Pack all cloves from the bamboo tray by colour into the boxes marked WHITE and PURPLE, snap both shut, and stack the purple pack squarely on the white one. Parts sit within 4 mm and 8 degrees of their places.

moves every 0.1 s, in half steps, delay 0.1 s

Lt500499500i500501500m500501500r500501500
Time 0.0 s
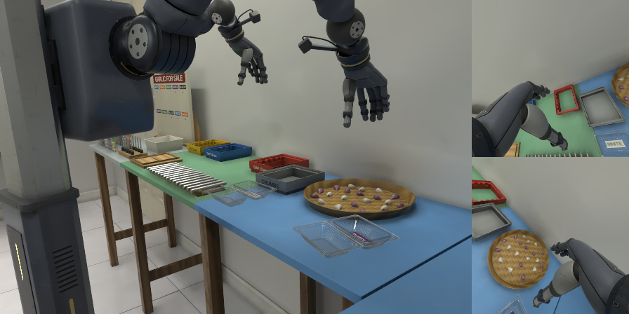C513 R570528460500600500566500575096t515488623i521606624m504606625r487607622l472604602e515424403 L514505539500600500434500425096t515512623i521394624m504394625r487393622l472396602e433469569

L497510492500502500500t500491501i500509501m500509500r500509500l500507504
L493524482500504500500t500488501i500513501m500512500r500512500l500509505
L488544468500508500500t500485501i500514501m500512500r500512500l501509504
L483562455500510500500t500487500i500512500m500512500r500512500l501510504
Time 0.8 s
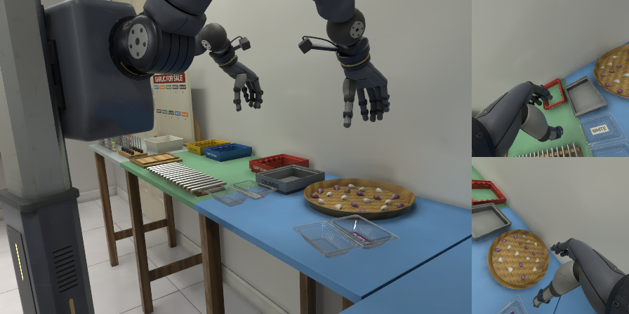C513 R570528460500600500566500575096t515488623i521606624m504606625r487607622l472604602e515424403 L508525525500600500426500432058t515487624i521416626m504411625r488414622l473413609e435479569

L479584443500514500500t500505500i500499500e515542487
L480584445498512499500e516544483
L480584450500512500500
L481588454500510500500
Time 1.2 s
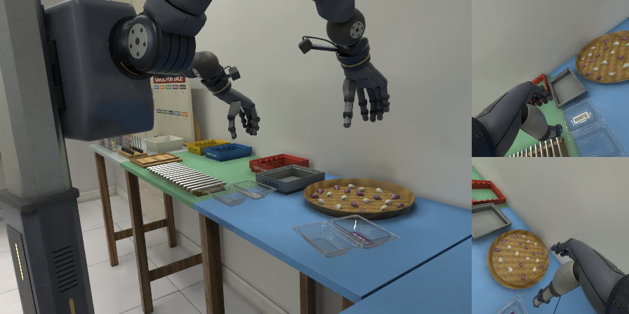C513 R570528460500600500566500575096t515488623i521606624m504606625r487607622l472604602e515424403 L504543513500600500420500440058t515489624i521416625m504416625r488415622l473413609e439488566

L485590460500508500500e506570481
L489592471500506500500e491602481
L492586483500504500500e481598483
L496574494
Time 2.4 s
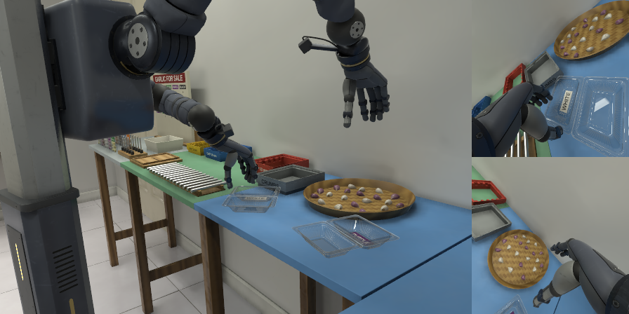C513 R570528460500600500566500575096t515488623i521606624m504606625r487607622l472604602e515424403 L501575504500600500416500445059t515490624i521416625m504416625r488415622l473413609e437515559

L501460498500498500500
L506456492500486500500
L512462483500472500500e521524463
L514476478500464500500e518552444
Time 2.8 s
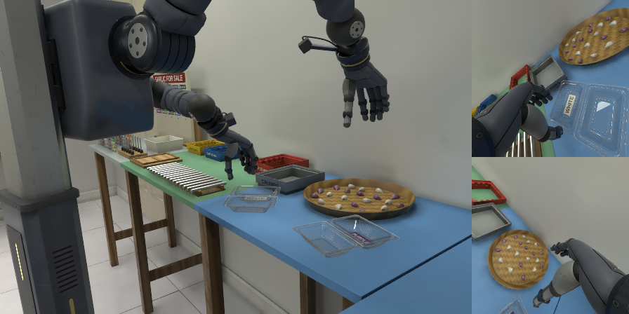C513 R570528460500600500566500575096t515488623i521606624m504606625r487607622l472604602e515424403 L502567503501600500421501439059t515490624i521416625m504416625r488415622l473413609e439513558

L515492476499462502500e520548439
L516504479500462500500
L515512480500464500500
L513526481500470500500
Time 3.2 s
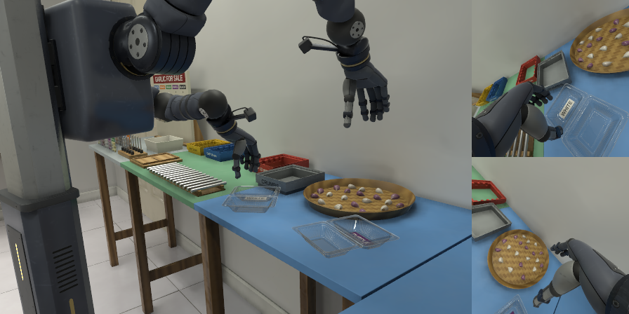C513 R570528460500600500566500575096t515488623i521606624m504606625r487607622l472604602e515424403 L505566498500600500441500419059t515490624i521416625m504416625r488415622l473413609e443522546

L509538484500476500500
L506538492501486498500
L502530496501494498500
L500518500
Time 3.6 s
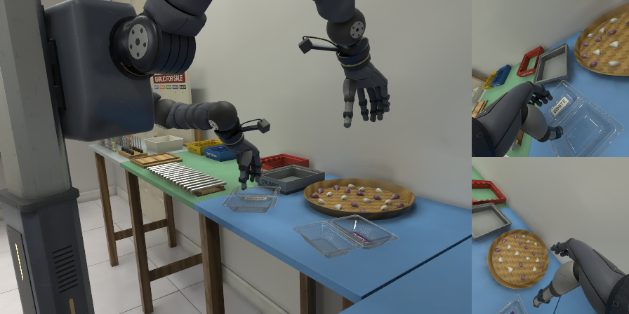C513 R570528460500600500566500575096t515488623i521606624m504606625r487607622l472604602e515424403 L507574496500600500454500411059t515490624i521416625m504416625r488415622l473413609e445527536

L500508500
hold
hold
hold
L500480500
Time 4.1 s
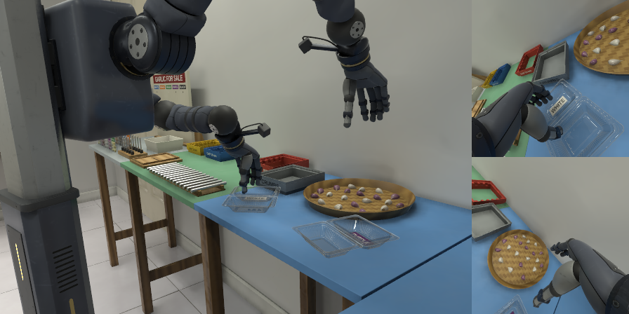C513 R570528460500600500566500575096t515488623i521606624m504606625r487607622l472604602e515424403 L507575496500600500454500411059t515490624i521416625m504416625r488415622l473413609e445528536

L498456504
L494438524500502500500e505470528
L489432550e496460553
L483440573499504502500e485450574
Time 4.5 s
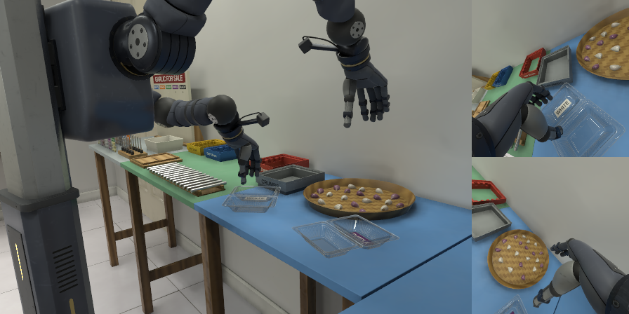C513 R570528460500600500566500575096t515488623i521606624m504606625r487607622l472604602e515424403 L507567498500600500454500411060t515490624i521416625m504416625r488415622l473413609e446524539

L480454590499506502500e473438591
L474464598500506500500e461432594
L470472598500506500500e448432593
L465476598500508500500e437444584
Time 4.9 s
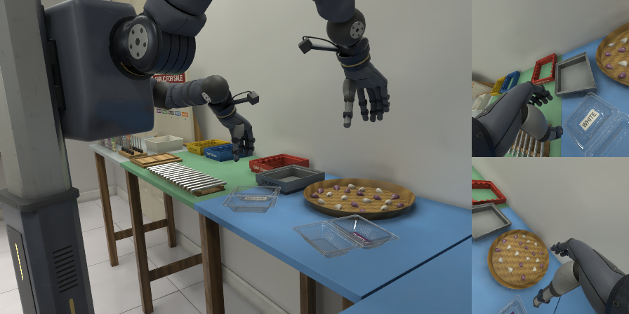C513 R570528460500600500566500575096t515488623i521606624m504606625r487607622l472604602e515424402 L502556516500600500451500413060t515490624i521416625m504416625r488415622l473413609e440512558

L459480598500508500500e426462574
L452484595500506500500
L445484590500506500500
L435484583502508501500
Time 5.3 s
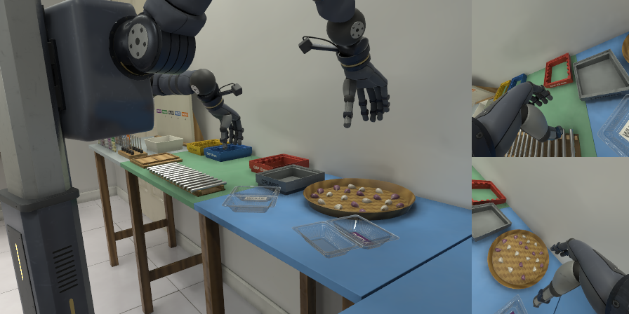C513 R570528460500600500566500575096t515488623i521606624m504606625r487607622l472604602e515424402 L494552537500600500446500416060t515490624i521416625m504416625r488415622l473413609e424502575

L427484577502508501500e394476547
L422484568500506500500e388474540
L416484561499506502500e384478530
L409484554499506502500e376492518
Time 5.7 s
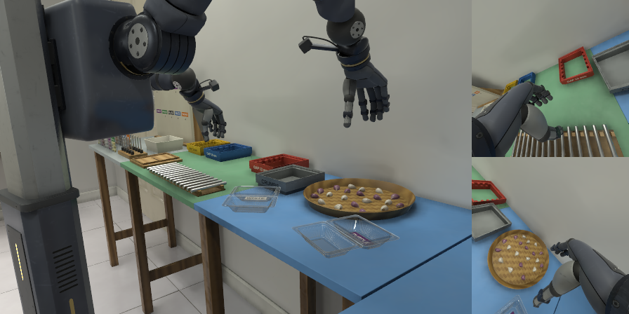C513 R570528460500600500566500575096t515488623i521606624m504606625r487607622l472604602e515424402 L478548554501600500441501419060t515490624i521416625m504416625r488415622l473413609e400498585

L405484548500506500500
L405486541500508500500
L408486536500506500500
L417488529500504500500
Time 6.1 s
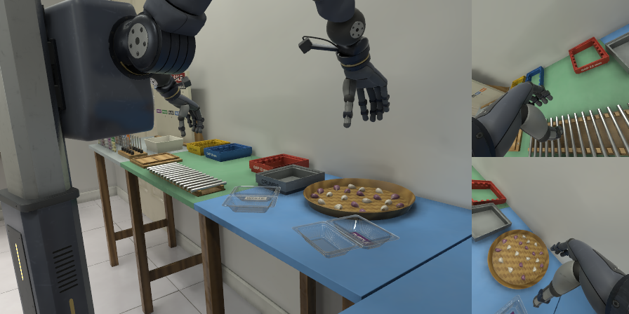C513 R570528460500600500566500575096t515488623i521606624m504606625r487607622l472604602e515424402 L458544565500600500437500422060t515490624i521416625m504416625r488415622l473413609e372495587

L430490524499504502500
L449494517499504502500
R500500500 L467496512
L482498505
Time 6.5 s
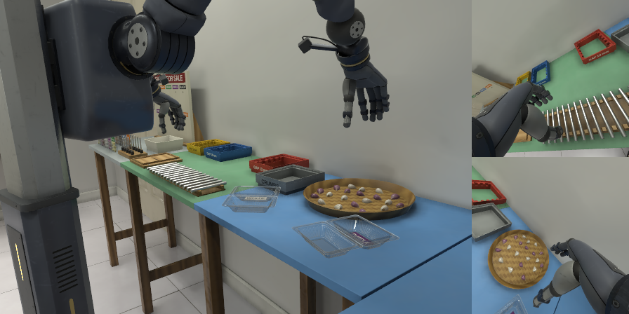C513 R570528460500600500566500575096t515488623i521606624m504606625r487607622l472604602e515424402 L442542570500600500434500425060t515490624i521416625m504416625r488415622l473413609e350492582

hold
hold
hold
Rm500499500
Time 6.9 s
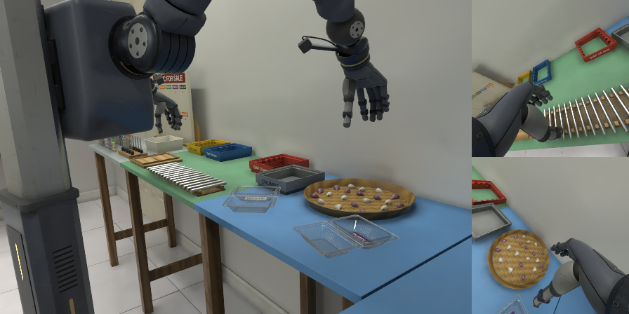C513 R570528460500600500566500575096t515488623i521606624m504606625r487607622l472604602e515424403 L440542571500600500434500425060t515490624i521416625m504416625r488415622l473413609e347491581

Ri498500500m500485500r500492501l500499501
Ri496500500m500453485r500462496l502480507
Ri495500500m501446465r502438471l505448498
Rm502461454r503448450l507439471
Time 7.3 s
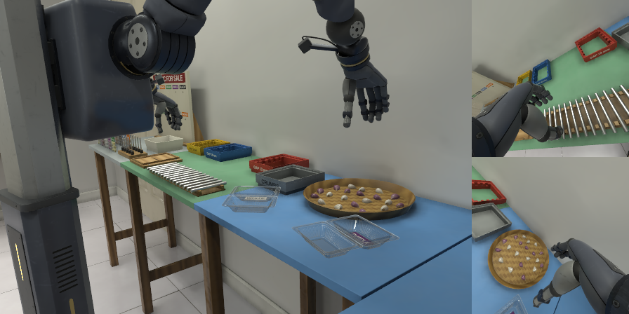C513 R570528460500600500566500575092t515488623i519605624m504584623r487591623l472598605e515424403 L440542571500600500434500425060t515490624i521416625m504416625r488415622l473413609e347491581

Ri498500500m502484466r503476452l505461452
Rm501495484l502488465
Rl500500484
Rl500501495
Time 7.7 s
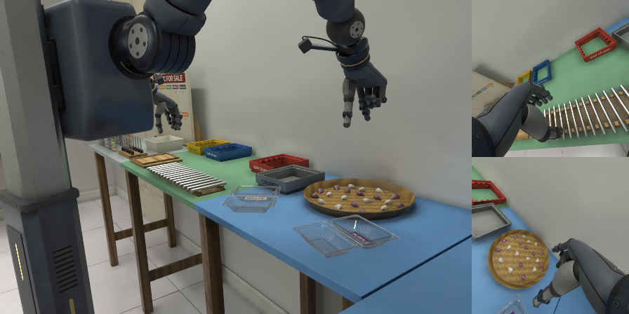C513 R570528460500600500566500575072t515488623i515605624m506544576r490540568l479538565e515424403 L440542571500600500434500425060t515490624i521416625m504416625r488415622l473413609e347491581

Rm500500499
R505498498503502499500
R511494496505502498500
R518490493509504495500 L500500500
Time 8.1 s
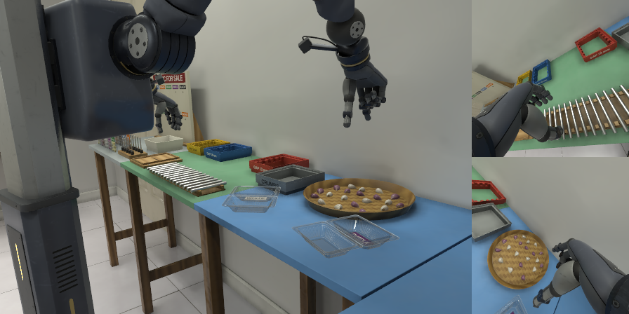C513 R570528460500600501566499575072t515488623i515606624m506543574r490540566l478539560e515424402 L440542571500600500434500425060t515490624i521416625m504416625r488415622l473413609e347491581

R526488490512508492500
R532486486515510491500
R539486482516512489500
R545488478516514488500
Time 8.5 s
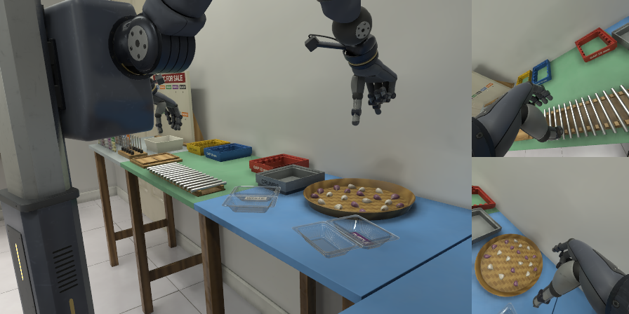C513 R576526458505599509570490571072t515488623i515606624m506544574r490540566l478539560e514428395 L440542571500600500434500425060t515490624i521416625m504416625r488415622l473413609e347491581

R549492473518516488500
R549496469518518488500e501554444
R547506468516518489500e501562444
R551516463515522491500e505574443
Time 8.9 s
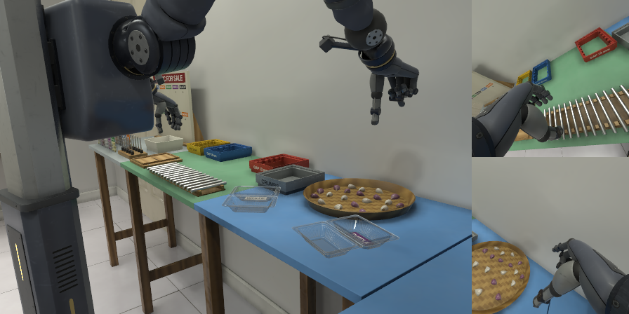C513 R586524454515597521575475561072t515488623i515606624m506544574r490540566l478539560e514436385 L440542571500600500434500425060t515490624i521416625m504416625r488415622l473413609e347491581

R544530469511520496500e510578452
R536540479505516498500e514578463
R526550490501512503500e518580473
R519554502498506505500e521580483
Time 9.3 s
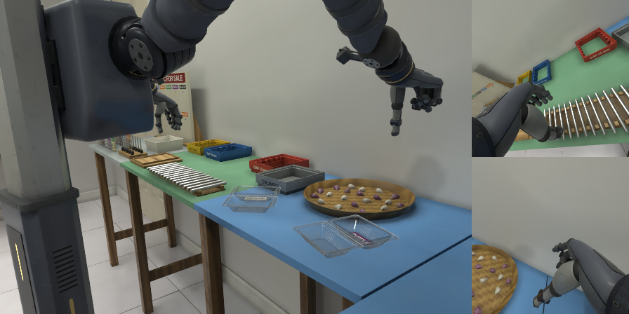C513 R596529447522594526582467547072t515488623i515606624m506544574r490540566l478539560e516453374 L440542571500600500434500425060t515490624i521416625m504416625r488415622l473413609e347491581

R511560516493500506500e525578493
R503562528488494508500e529574504
R495560537485488509500e530570511
R488554547483482510500e531566518
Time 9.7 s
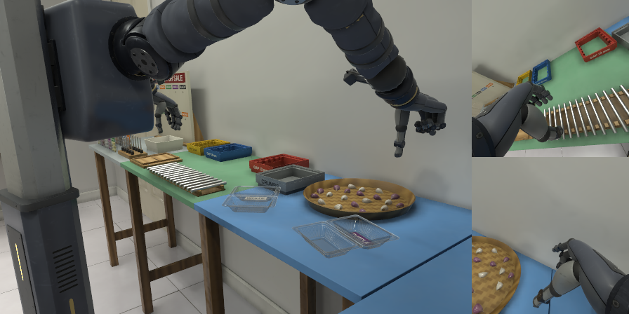C513 R598544451516596521584475548072t515488623i515606624m506544574r490540566l478539560e523473373 L440542571500600500434500425060t515490624i521416625m504416625r488415622l473413609e347491581

R482548556483476508500e534556528
R476542559483470508500e532546532
R473532560483468508500
R471522561487468505500
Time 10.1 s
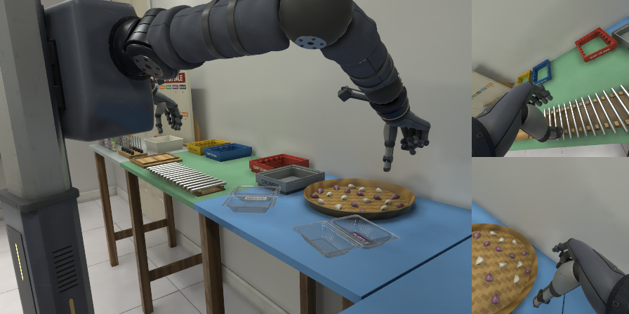C513 R594554461507599512576487564072t515488623i515606624m506544574r490540566l478539560e529482378 L440542571500600500434500425060t515490624i521416625m504416625r488415622l473413609e347491581

R471516557489468504500
R472510553489468504500e525520533
R475506546492472503500e523510532
R480502539495476502500
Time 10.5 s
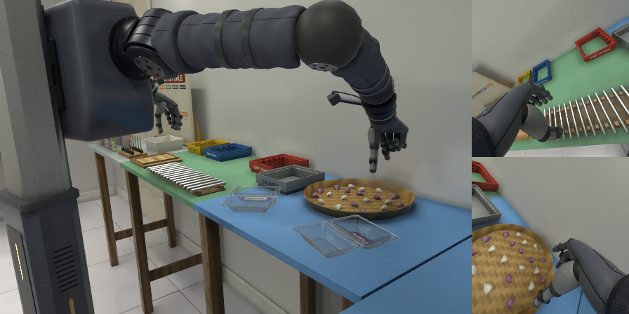C513 R588558474501600504558496581072t515488623i515606624m506544574r490540566l478539560e534489386 L440542571500600500434500425060t515490624i521416625m504416625r488415622l473413609e347491581

R483502530496480500500
R487500520496486500500
R493498512499492502500
hold
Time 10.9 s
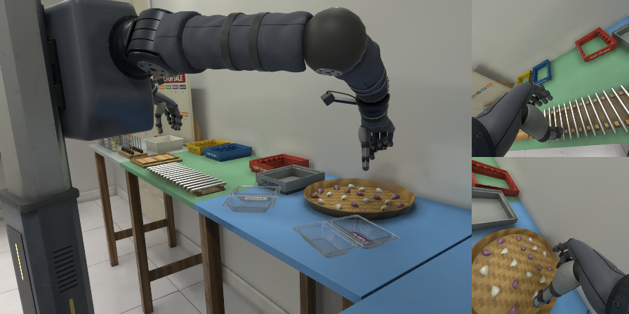C513 R584558481500600500545500589072t515488623i515606624m506544574r490540566l478539560e537490390 L440542571500600500434500425060t515490624i521416625m504416625r488415622l473413609e347491581

R500500500500500500500
R500500500
hold
Rt500503501i500497501
